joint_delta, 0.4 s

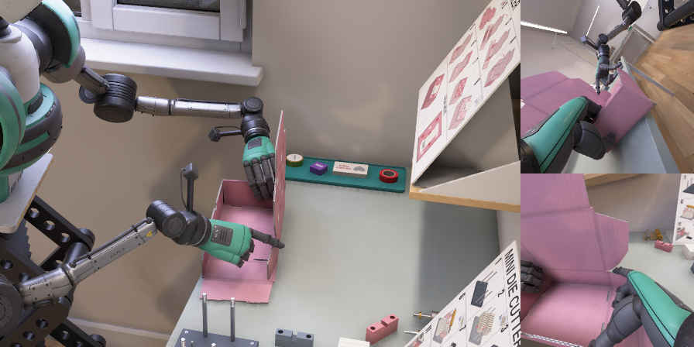R joints 7 19 -31 113 12 -51 65, 467 3 847, 13 68 -72, 98 -21 -2, 96, tips 20 -38 106, 23 131 110, 6 34 83, -9 31 78, -19 32 73. L joints 28 36 -17 70 105 -80 -109, 512 214 837, 29 -46 -84, 15 89 -43, 8, tips 15 -36 122, 21 -59 124, 4 -59 125, -13 -62 121, -28 -66 110. Torso joints 287. Base. Camera 504 -1256 1704, 0 88 -48, 100 1 2

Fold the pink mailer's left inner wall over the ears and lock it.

R493501499502495504501500t498500501i502502499m500500500r500500500l502500501 L449540487632411598543492t504485495i500501500m500504498r500503499l499506499 B500500500
